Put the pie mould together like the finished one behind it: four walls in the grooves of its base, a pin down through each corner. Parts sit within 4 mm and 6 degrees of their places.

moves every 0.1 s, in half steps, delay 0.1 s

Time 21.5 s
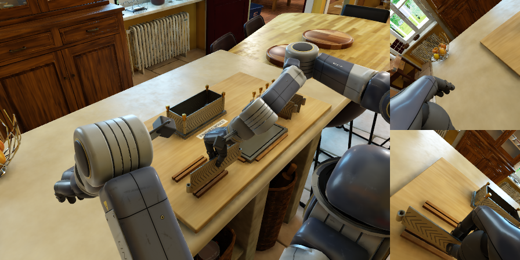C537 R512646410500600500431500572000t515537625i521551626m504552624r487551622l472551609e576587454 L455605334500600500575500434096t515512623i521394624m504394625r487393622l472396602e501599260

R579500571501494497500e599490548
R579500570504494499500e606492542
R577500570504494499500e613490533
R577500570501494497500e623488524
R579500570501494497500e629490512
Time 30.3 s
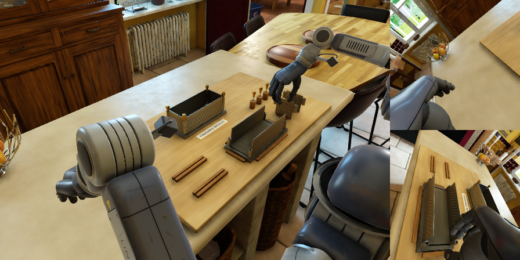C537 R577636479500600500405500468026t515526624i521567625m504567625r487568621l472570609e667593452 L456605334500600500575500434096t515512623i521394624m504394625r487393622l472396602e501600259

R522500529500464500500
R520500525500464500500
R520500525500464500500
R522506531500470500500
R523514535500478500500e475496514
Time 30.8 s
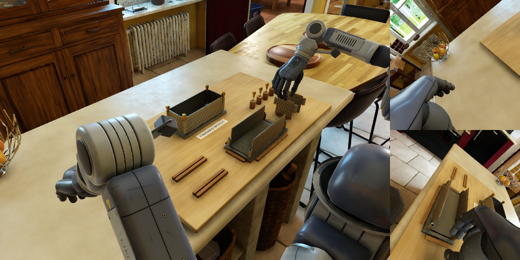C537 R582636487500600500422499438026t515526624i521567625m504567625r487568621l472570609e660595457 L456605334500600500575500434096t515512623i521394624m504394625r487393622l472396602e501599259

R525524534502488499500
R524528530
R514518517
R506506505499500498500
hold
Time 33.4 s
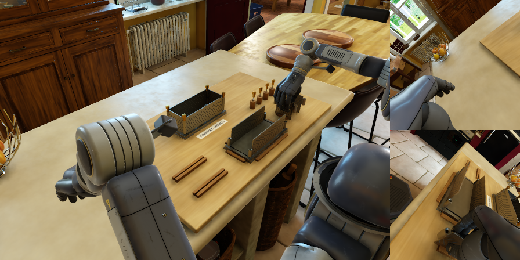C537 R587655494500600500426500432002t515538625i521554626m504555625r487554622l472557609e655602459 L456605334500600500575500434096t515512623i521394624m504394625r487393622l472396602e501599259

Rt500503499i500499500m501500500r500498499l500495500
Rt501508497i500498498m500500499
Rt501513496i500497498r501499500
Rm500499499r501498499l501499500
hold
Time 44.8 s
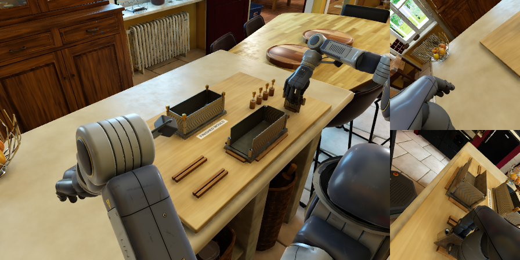C537 R599655506500600500427500432000t515537624i521551625m504553625r487552622l472552610e651600461 L456605334500600500575500434096t515512623i521394624m504394625r487393622l472396602e501599259

R501420496500500500500e502460506
R498406492i499495498m500499499e500452506
R485406480t500509497r500499500e504458501
R467420462r500501500e508466499
R448446443500498500500r500499500e511482494
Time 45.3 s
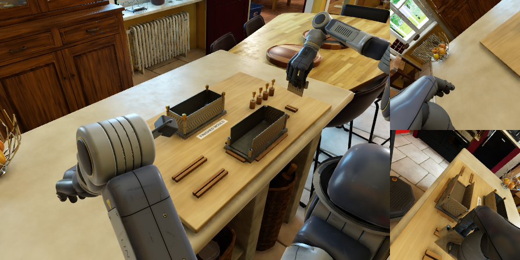C537 R596632504500600500427500432000t516539624i521553625m504553624r487551621l473550609e653591461 L456605334500600500575500434096t515512623i521394624m504394625r487393622l472396602e501599259

R435472428500496500500e507494496
R431488421499496498500e502500499
R428496418499496498500e495504504
R428498418500496500500e488504508
R428498418502496499500e480502510
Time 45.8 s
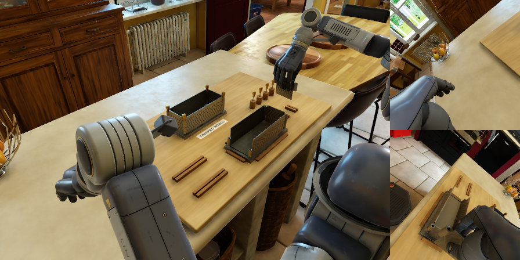C537 R578627484502600501430502429000t515539624i521553625m504553624r487551622l473550609e654588461 L456605334500600500575500434096t515512623i521394624m504394625r487393622l472396602e501599259

R429498420e475500512
R429498420500498500500e465498515
R429500420500496500500e459496517
R428500418500496500500e453492517
R428498418500498500500e447492517
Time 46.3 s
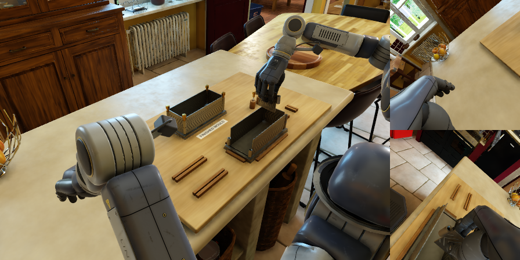C537 R558627462503600502432503427000t515539624i521553625m504553624r487551622l473550609e646588464 L456605334500600500575500434096t515512623i521394624m504394625r487393622l472396602e501599259

R429498420500498500500e436488516
R429498420500496500500e429486514
R430498419502496499500e426484511
R430498419502496499500e418486507
R432502423e415490502
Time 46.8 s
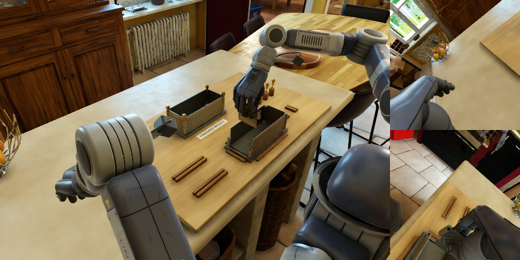C537 R537627439505600503434505425000t515539624i521553625m504553624r487551622l473550609e628584468 L455605334500600500575500434096t515512623i521394624m504394625r487393622l472396602e501599259

R442524435500498500500e426502498
R460548452e447518498
R481570474e475532500
R499580496
R508570504
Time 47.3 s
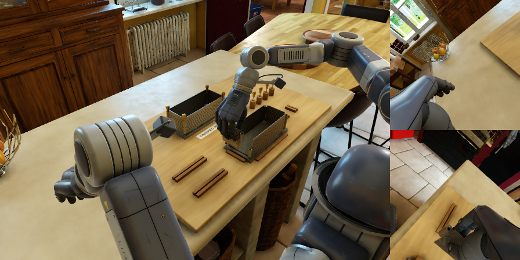C537 R525639426506600503435506424000t515539624i521553625m504553624r487551622l473550609e611585468 L455605334500600500575500434096t515512623i521394624m504394625r487393622l472396602e501599259

R508550504
R505528503
hold
Rt499508497r500498499
hold
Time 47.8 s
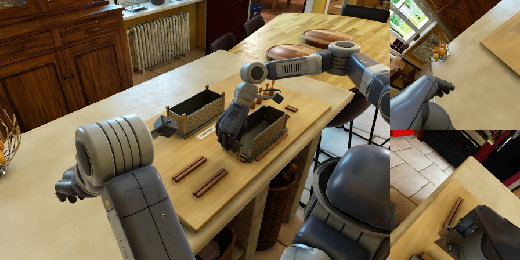C537 R526649427505600503435505424000t515539624i521553625m504553624r487551622l473550609e612593468 L455605334500600500575500434096t515512623i521394624m504394625r487393622l472396602e501599259

hold
hold
R504498501
hold
R504498501
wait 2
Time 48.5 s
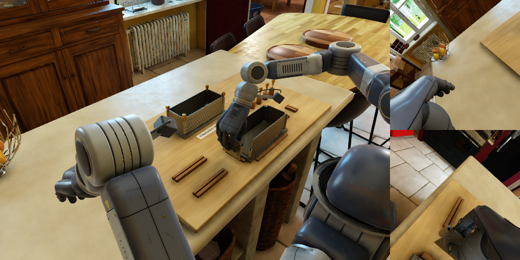C537 R526649427505600503435505424000t515539624i521553625m504553624r487550621l473550609e613593468 L455605334500600500575500434096t515512623i521394624m504394625r487393622l472396602e501599259

hold
R520502517498494501500e517506501
R536506533497488503500e536514501
R538508534e538514501
R530506528e527510500
R521504519499498498500e513502500
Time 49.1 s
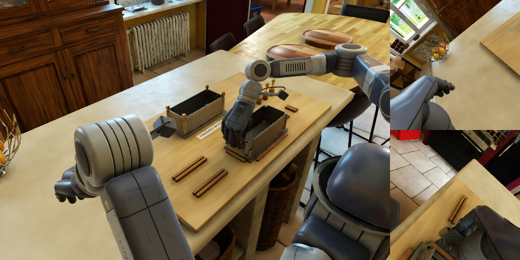C537 R532650433503600502439503421000t515539624i521553625m504553624r487550621l473550609e619595468 L455605334500600500575500434096t515512623i521394624m504394625r487393622l472396602e501599259

R512502513
R509500510497496497500
R507498508494496495500
R504502505
R503504501499500498500
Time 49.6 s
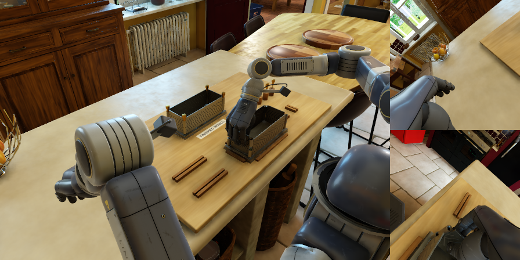C537 R535651437506600499442503419000t515539624i521553625m504553624r487550621l473550609e621596468 L455605334500600500575500434096t515512623i521394624m504394625r487393622l472396602e501599259

R501502497
R499500496
R499500496
R499500496
R499498496
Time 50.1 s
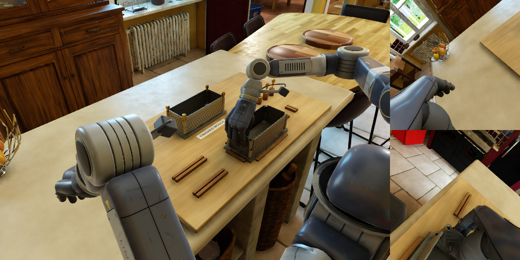C537 R535651436507600499442503419000t515539624i521553625m504553624r487550621l473550609e620596468 L455605334500600500575500434096t515512623i521394624m504394625r487393622l472396602e501599259

R501498496
R501500496
R501500497499500503500
R504502499497502505500
R507504502498504507500
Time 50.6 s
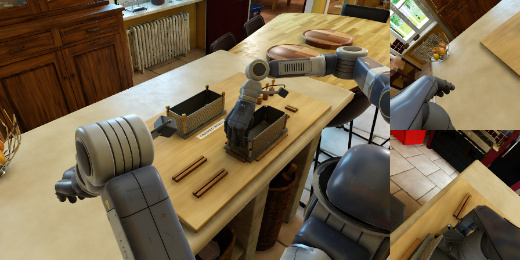C537 R534652435506600499442503419000t515539624i521553625m504553624r487550621l473550609e620597468 L455605334500600500575500434096t515512623i521394624m504394625r487393622l472396602e501599259

R508508504499504509500
R509508501499502511500
R509508501499500511500t500508498i500495499r501498499
R509506503499500509500
hold
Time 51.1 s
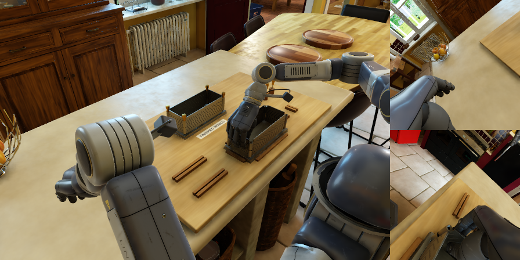C537 R535654436498600497440496420000t515539624i521553625m504553624r487550621l473550609e626601468 L456605334500600500575500434096t515512623i521394624m504394625r487393622l472396602e501599259

hold
hold
R502502499t500504499i500497499r500499499
Rt500501500i500501500m500500501r499500500
Rt500499500i500502500m500502500r500502500l500502500
Rt500497500i500503500m500503500r500503500l500503500
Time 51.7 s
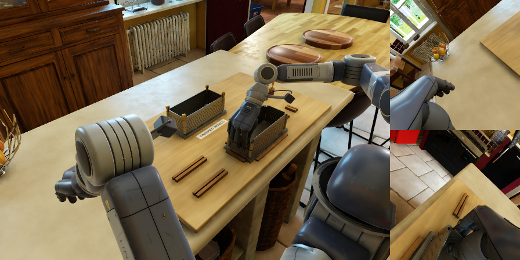C537 R535654436496600497440495420000t515538625i521554626m504553624r487550621l473550609e627602467 L455605334500600500575500434096t515512623i521394624m504394625r487393622l472396602e501599259

Rt500496500i500504500m500504500r500504500l500505500
Rt500492500i500509500m500508501r501508500l498511500
Rt500494500m500508501r500508500l500509500
Rr500509500l500508500
Rl500506500
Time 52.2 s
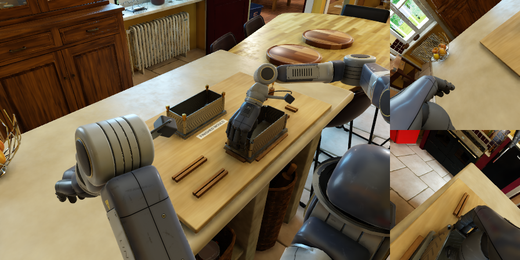C537 R535654436496600497440495420016t515531625i521562626m504561625r488558621l472560609e627602467 L455605334500600500575500434096t515512623i521394624m504394625r487393622l472396602e501599259

Rm500501500
hold
hold
hold
hold
R502476499t500495500i500505499m500506500r500506500l500506500
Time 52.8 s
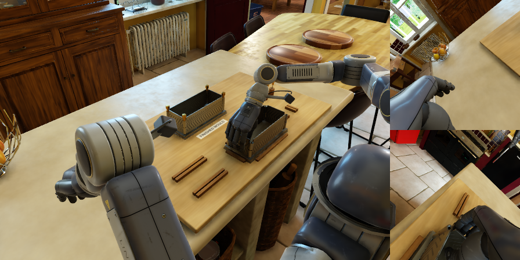C537 R535654436496600497440495420019t515530625i521564626m504564625r487564621l472566609e627602467 L455605334500600500575500434096t515512623i521394624m504394625r487393622l472396602e501599259

R503450501e497468505
R505424503e500454506
R507414508500502500500t500498500e506452505
R514436525500512500500e519468500
R522466543499524498500e532484496
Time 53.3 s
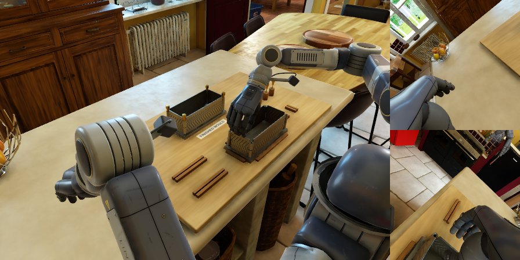C537 R536638438496600497438495421029t515525625i521569625m504569625r487570621l472572609e628594468 L455605334500600500575500434096t515512623i521394624m504394625r487393622l472396602e501599259

R529488560499532498500e550490493
R532498569500534500500
R536500573500536500500
R534498573499536498500e548492487
R533500571499536498500
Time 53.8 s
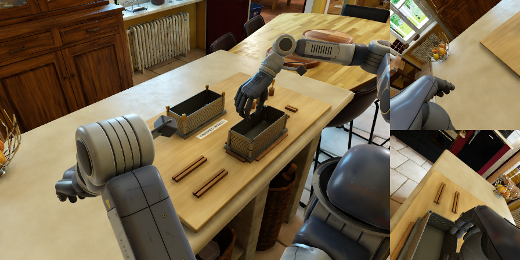C537 R544635456496600498417495444030t515525625i521569625m504570625r487570621l472572609e641591466 L456605334500600500575500434096t515512623i521394624m504394625r487393622l472396602e501599259

R533500571501536497500
R533500571501534497500e534492487
R533498571502534499500e530488488
R534498573500536500500e528492489
R535500571499536498500e522494491
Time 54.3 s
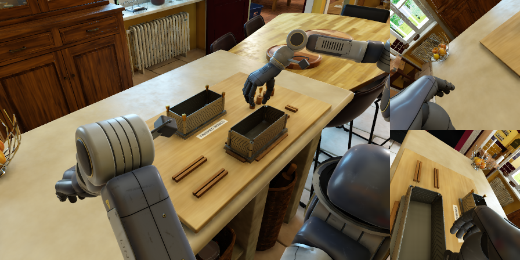C537 R553635476497600499403497475030t515525625i521569625m504570625r487570621l472572609e651589462 L456605334500600500575500434096t515512623i521394624m504394625r487393622l472396602e501599259

R533500571501536497500e518492492
R533500571502534499500e515488493 Le498498501
R533498571500534500500e509488495
R533496571499536498500e507488496
R533498571501536497500e505484496
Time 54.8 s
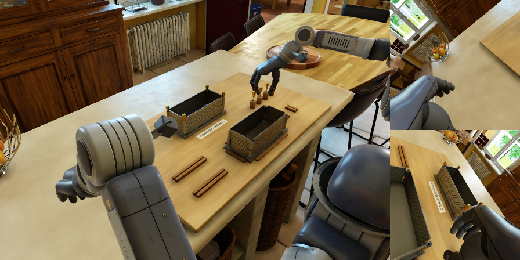C537 R562635496498600499400498509030t515525625i521569625m504570625r487570621l472572609e656587460 L456605334500600500575500434096t515512623i521394624m504394625r487393622l472396602e501599259

R535500571502536499500
R533498571502536499500
R532498569501534497500
R532498569499534498500e487486506
R533500571500536500500e485482507
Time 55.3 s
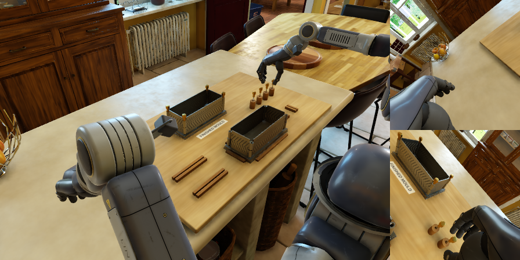C537 R570635516499600500409500541030t515525625i521569625m504570625r487570621l472572609e656584459 L456605334500600500575500434096t515512623i521394624m504394625r487393622l472396602e501599259

R532498569502536499500
R532498568501534497500
R528506562501528497500
R526516555502520499500
R520526544
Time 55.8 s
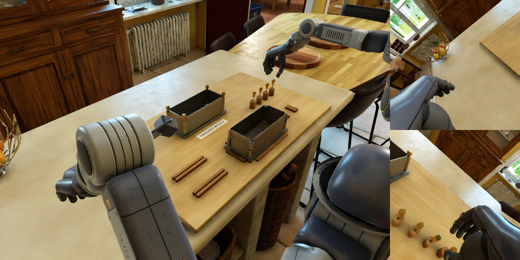C537 R579637535500600500426501567030t515525625i521569625m504570625r487570621l472572609e652582461 L456605334500600500575500434096t515512623i521394624m504394625r487393622l472396602e501599259

R517526534
R509518516500500500500e489508504
R505504503
hold
hold
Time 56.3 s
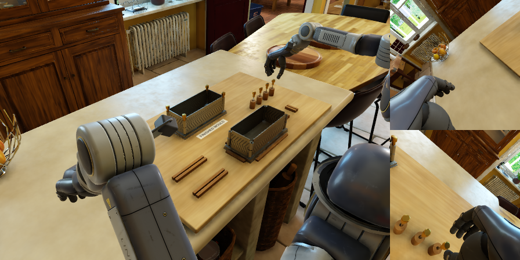C537 R581641541500600499427500569030t515525625i521569625m504570625r487570621l472572609e648585463 L456605334500600500575500434096t515512623i521394624m504394625r487393622l472396602e501599259

hold
hold
hold
R499498498
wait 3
R501514497t500503499m500499499r500497500l500497500
R503530497502502499500t501507499i500498500m500498500
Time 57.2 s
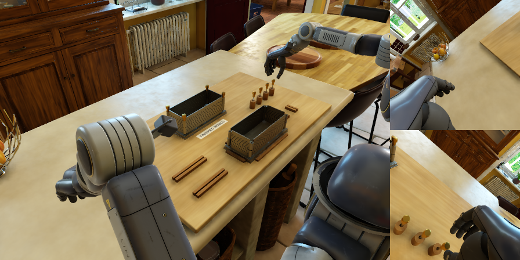C537 R581641541500600500427500569030t515525625i521569625m504569625r487570621l472572609e648585463 L456605334500600500575500434096t515512623i521394624m504394625r487393622l472396602e501599259

R503532497t500502500i500501500m500499500
R503524497t500504499i500499500m500499500
R503512497t500498500i500498500m500498500
R501504497t500502500i500499500m500499500
Rt500505499i500498499m500499499
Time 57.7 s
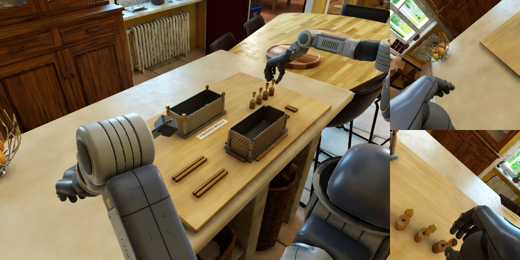C537 R582648541501600500428500569023t515529624i521567625m504567625r487567621l472569609e649589463 L456605334500600500575500434096t515512623i521394624m504394625r487393622l472396602e501599259

Rt500500501i500498500m500497500r500498500l500497500
Rt500502501i500497501m500496501r500496500l500495500
Ri500498501m500496501
Rt500504500i500496500m500495500r500496500l500495500
Rt500505500i500494500m500494500r500496500l500495500
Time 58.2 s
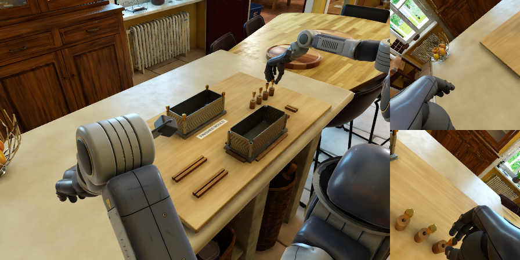C537 R582648541501600500428500569016t515532625i521565626m504563626r487563621l472565609e649589463 L456605334500600500575500434096t515512623i521394624m504394625r487393622l472396602e501599259

Rt500505500m500494500r500496500l500495500
Rt500505500i500495500m500494500r500496500l500495500
R501498497t500501499i500498499m500499499r500494500l500494500
Rt500506498i500496499m500499499r500494500
Rt500509497
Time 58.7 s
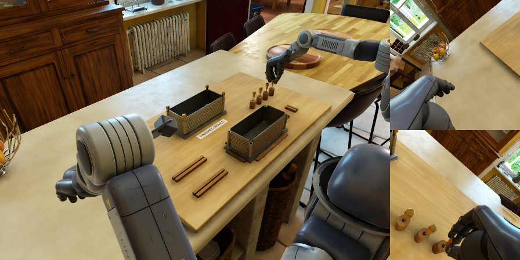C537 R582648541501600500428500569009t515535625i521560626m504557626r487556621l472556609e649589463 L456605334500600500575500434096t515512623i521394624m504394625r487393622l472396602e501599259

Ri499496499m500498499
Rm500497499r500498500
Rt501507498i499495498
hold
hold
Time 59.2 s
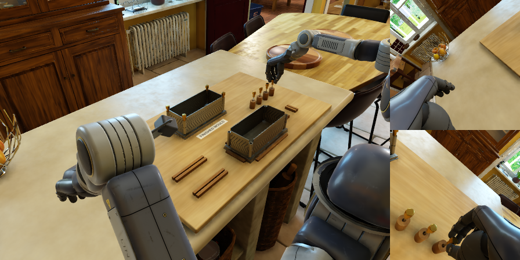C537 R582648541501600500428500569007t515536624i521560626m504557626r487552621l472555609e649589463 L456605334500600500575500434096t515512623i521394624m504394625r487393622l472396602e501599259

R501492497
R503480495
R503460495
R503442495e501466497
R501422497e496456499
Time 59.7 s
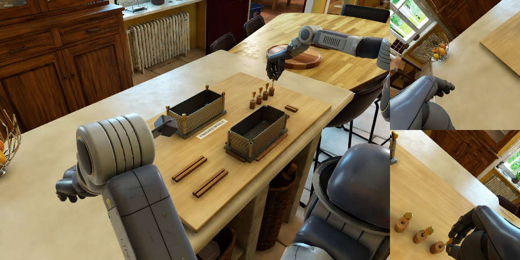C537 R582642541501600500428500569007t515536624i521560625m504557626r487552621l472555609e650587463 L456605334500600500575500434096t515512623i521394624m504394625r487393622l472396602e501599259

R500410494e497458497
R488414470e507454489
R481428445
R471458421501500502500e531474480
R466484406e534490481
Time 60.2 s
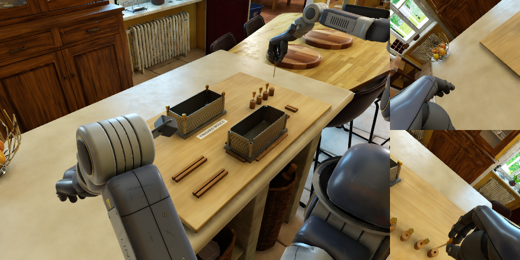C537 R579621533501600501428500569007t515536624i521560625m504557626r487552621l472555609e652574460 L456605334500600500575500434096t515512623i521394624m504394625r487393622l472396602e501599259

R464498398e529502485
R462500399502500499500e523500486
R462500399e518504490
R462498399501500502500e507502496
R462500399e504502499
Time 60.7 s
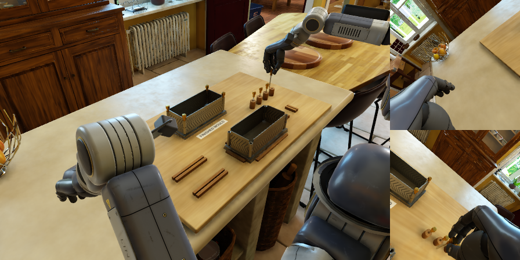C537 R568621505500600503428498569007t515536624i521560625m504557626r487552621l472555609e660573456 L456605334500600500575500434096t515512623i521394624m504394625r487393622l472396602e501599259

R464500398e494506506
R462500399500500500500e485502511
R462500399e474512519
R462500399501500502500e467508521
R462498401e455508525
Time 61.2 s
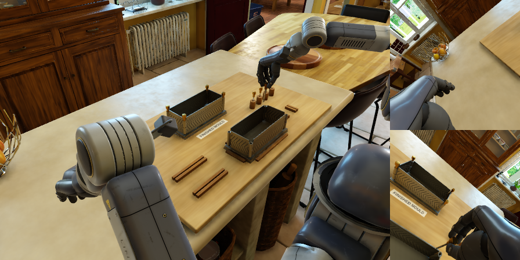C537 R557621478499600504428497569007t515536624i521560625m504557626r487552621l472555609e657574458 L456605334500600500575500434096t515512623i521394624m504394625r487393622l472396602e501599259

R464498400502500499500e443510531
R464500398e425516534
R462500399500500500500e410514533
R463500403500500500500e400510528
R468502412
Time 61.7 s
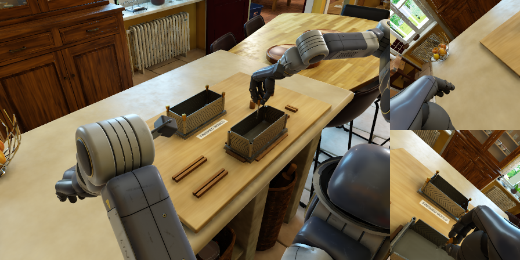C537 R547621450499600505428495569007t515536624i521560625m504557626r487552621l472555609e639577465 L456605334500600500575500434096t515512623i521394624m504394625r487393622l472396602e501599259

R474506424501500502500
R481512441
R487516458
R495512477
hold
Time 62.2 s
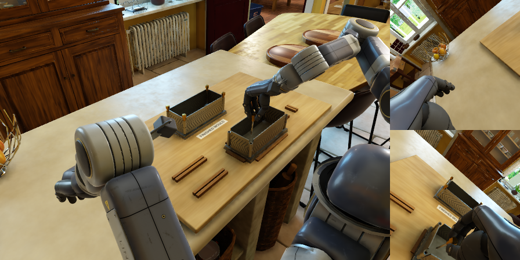C537 R540624434498600506428494569007t515536624i521560625m504557626r487552621l472555609e618576468 L455605334500600500575500434096t515512623i521394624m504394625r487393622l472396602e501599259

hold
hold
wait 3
R503500501
hold
hold
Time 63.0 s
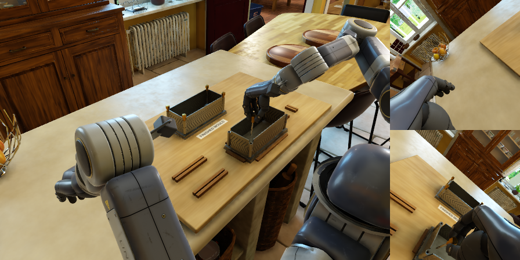C537 R540624434498600505428495569007t515536624i521560625m504557626r487552621l472555609e617577468 L455605334500600500575500434096t515512623i521394624m504394625r487393622l472396602e501599259

hold
R499506484505500494500
R497514470508498491500
R496514474506498494500
R500512487e482494497
R503510497
